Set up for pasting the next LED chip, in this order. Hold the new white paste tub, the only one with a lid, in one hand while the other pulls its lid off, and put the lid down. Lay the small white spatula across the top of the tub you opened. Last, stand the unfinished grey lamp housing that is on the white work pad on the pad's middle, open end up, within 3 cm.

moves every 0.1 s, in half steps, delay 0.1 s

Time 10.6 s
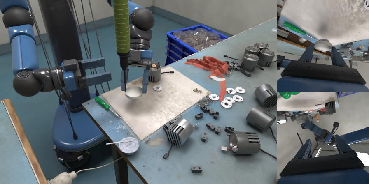C539 R474593393594500534466500594078e388573444 L494607383485575435597500477057e476567496

L488464525500536500500
L485464522502536501500
L482466520501536503500
L481468517499536502500
L480470514500534500500
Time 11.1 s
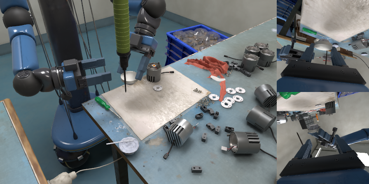C539 R474593393594500534466500594078e388573444 L490596390461574445582500443057e481564494

L479472513500534500500
L477472512500536500500
L477472512500536500500
L477472512500534500500
L482478511500530500500
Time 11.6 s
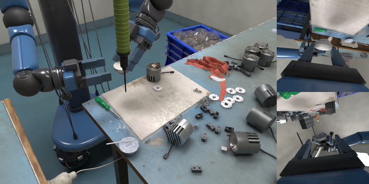C539 R474593393594500534466500594078e388573444 L484590393447574459561500421057e483560489

L486482508500524500500
L493490505500514500500
hold
hold
R515500506
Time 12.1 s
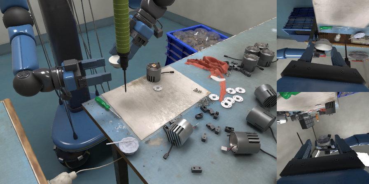C539 R474593392594500534466500594078e388573444 L481586395440574469546500411057e485557485

R534500510498500499500
R545500514
R547500515
R540500514
R531498511
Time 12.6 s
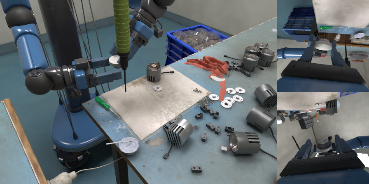C539 R483593395594500534466501594078e391573444 L481586395440574469546500411057e485557485

R517498507
hold
hold
R500500500500500500460
R500500500500500500460
R500498500500500500460
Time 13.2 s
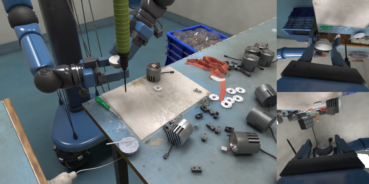C539 R487593397594500534466501594078e393572444 L481586395440574469546500411057e485557485

hold
hold
hold
R499500502500500500460
R499500502500500500467
hold
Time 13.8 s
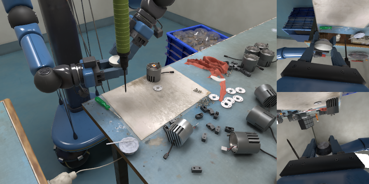C539 R487593397594500534466500594044e393572444 L481586395440574469546500411057e485557485

hold
hold
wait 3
L497498505
L496496511
L494496515
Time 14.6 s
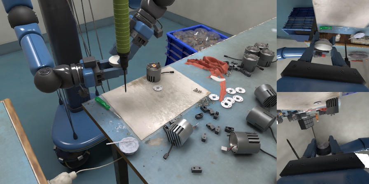C539 R487593397594500534466501594044e393572444 L481586395441574469546499411057e485557485

L493496517
L494500515
hold
hold
L499500502
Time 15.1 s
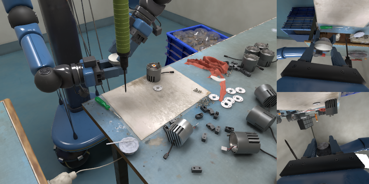C539 R487594398594500535465502594043e393572444 L481585396441574467547498412057e484559487

L501494494
L502482492
L503472495502498501500
L513478493500488500500
L525490493500478500500
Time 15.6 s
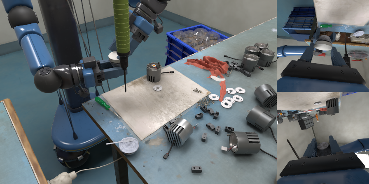C539 R487593397594500534466500594043e393572444 L482582395441574469547500411057e485556485

L534498492500470500500
L540500490500464500500
L541502489500462500500
L540504486500462500500
L538506485500462500500
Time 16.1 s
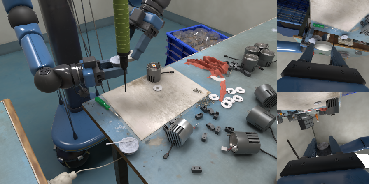C539 R487593397594500534466500594043e393572444 L491581392452574453570500428057e485559489

L537510487500462500500
L536514486500462500500
L535518483500462500500
L533524482498464499500
L530528480499462497500
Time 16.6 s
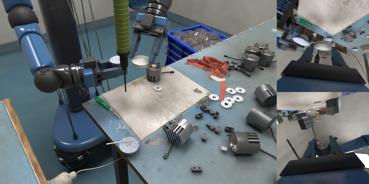C539 R487593397594500534466501594043e393572444 L502585387473574438592501461057e483563493

L525536480501462498500
L523540479500462500500
L523546476500462500500
L519552474500462500500
L518558471500462500500
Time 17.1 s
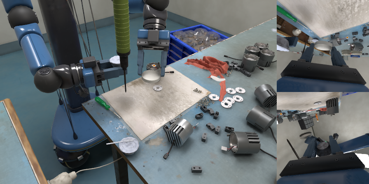C539 R487593397594500534466501594043e393572444 L509595382495574433600500493057e481564493

L519562470500462500500
L519566467500462500500
L519568470501464498500
L512560479501476498500
L506550490500488500500
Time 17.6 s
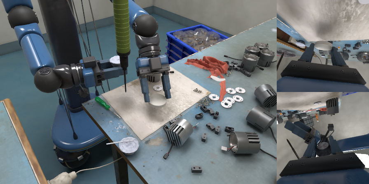C539 R487593397594500534466501594043e393572444 L514613373518575436596500528057e478560486

L502538497
L500526500500498500517
L500510500
hold
hold
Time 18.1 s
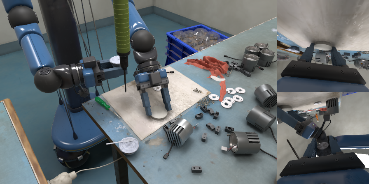C539 R487593397594500534466501594043e393572444 L515622372522574437594500534057e479556482

hold
hold
hold
L499500502
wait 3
L499486511
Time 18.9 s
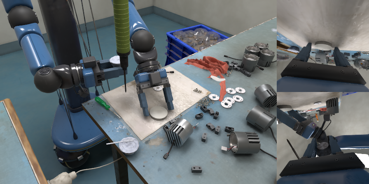C539 R487593397594500534466500594043e393572444 L515622372522575437594500534074e479556482

L496472523
L494454538
L496438553
L498428561
L499422564
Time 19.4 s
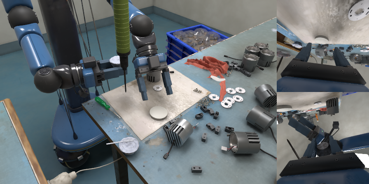C539 R487593397594500534466501594042e393572444 L514611382522575437594500534074e476565493

L500420564
L500422564
L496422564
L487422559
L462428543
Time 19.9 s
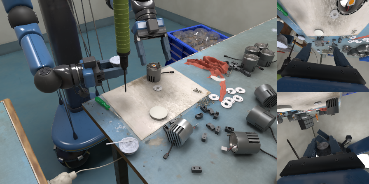C539 R487593397594500534466500594042e393572444 L513589399522574437594500534074e473572506

L436440524498500499500
L415464496
L406486475
L407496466
L417504467
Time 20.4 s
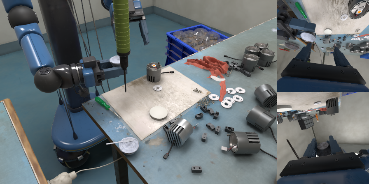C539 R487593397594500534466501594042e393572444 L493578401523574437594500534074e467573507

L448522470
L476538477500502500500
L495538488
L501532494
L501518498
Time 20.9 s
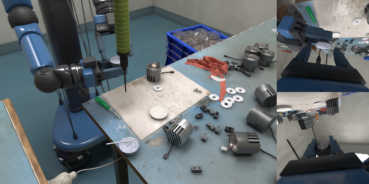C539 R487593397594500534466500594042e393572444 L483586394523574437594500533074e463572505

hold
hold
L502498501500500500470
L502500501
hold
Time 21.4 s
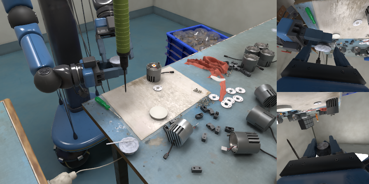C539 R487593397594500534466501594042e393572444 L483587394522574436594500533074e464573506

hold
hold
hold
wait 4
R500498500500500500520
hold
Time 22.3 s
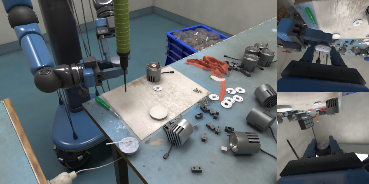C539 R488593397594500534466500594042e393572444 L483587394522574436594500533052e464573506

hold
hold
R498500499
hold
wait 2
R492498498
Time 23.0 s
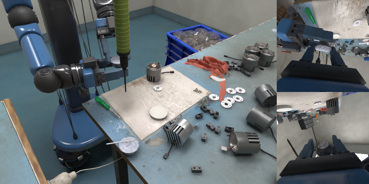C539 R487593397594500534466501594062e393572444 L484587394522574437594500533052e464573506

R476498493
R456500484
R433500476
R433504469495504504478 L502504497
R452512464489508512500 L507516488502502501500
